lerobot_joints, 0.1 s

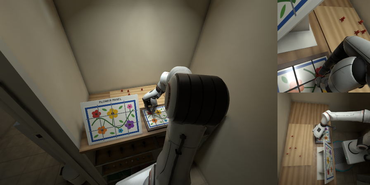R joints 33 7 114 10 64 -97, 479 -176 914, -23 -8 -97, 81 53 -24, 0, tips 22 53 177, 23 79 178, 9 64 89, -15 61 79, -31 60 72. Torso joints 438. Base. Camera 20 122 1517, 72 -30 -62, -39 -92 0
{"j1.pos": 32.5, "j2.pos": 6.8, "j3.pos": 114.1, "j4.pos": 9.9, "j5.pos": 64.5, "j6.pos": -96.7, "grip.pos": 0, "thumb_x.pos": 22.4, "thumb_y.pos": 52.7, "thumb_z.pos": 176.6, "index_x.pos": 23.2, "index_y.pos": 78.7, "index_z.pos": 178.1, "middle_x.pos": 9.1, "middle_y.pos": 64.3, "middle_z.pos": 89.4, "ring_x.pos": -14.8, "ring_y.pos": 61.1, "ring_z.pos": 79.4, "little_x.pos": -31.4, "little_y.pos": 59.7, "little_z.pos": 72.2, "t1.pos": 438.0, "forward.pos": 0.0, "left.pos": 0.0, "turn_left.pos": 0.0}

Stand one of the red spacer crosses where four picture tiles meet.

{"j1.pos": 33.7, "j2.pos": 8.2, "j3.pos": 113.1, "j4.pos": 11.7, "j5.pos": 66.7, "j6.pos": -101.3, "grip.pos": 0, "thumb_x.pos": 24.5, "thumb_y.pos": 65.1, "thumb_z.pos": 172.8, "index_x.pos": 24.9, "index_y.pos": 67.1, "index_z.pos": 174.0, "middle_x.pos": 9.1, "middle_y.pos": 64.4, "middle_z.pos": 89.4, "ring_x.pos": -15.1, "ring_y.pos": 61.5, "ring_z.pos": 78.9, "little_x.pos": -30.8, "little_y.pos": 59.6, "little_z.pos": 72.3, "t1.pos": 438.1, "forward.pos": 0.0, "left.pos": 0.0, "turn_left.pos": 0.0}
